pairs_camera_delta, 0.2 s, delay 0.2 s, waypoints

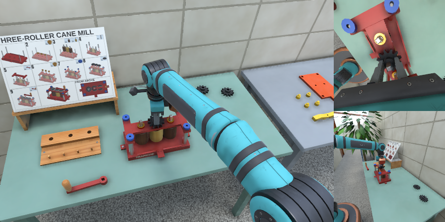R -43 29 966, -4 69 72, -11 -72 69, 29. Camera 869, 4 -69 -72

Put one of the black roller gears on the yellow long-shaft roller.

position x=+0 y=+0 z=+0 grip=+12
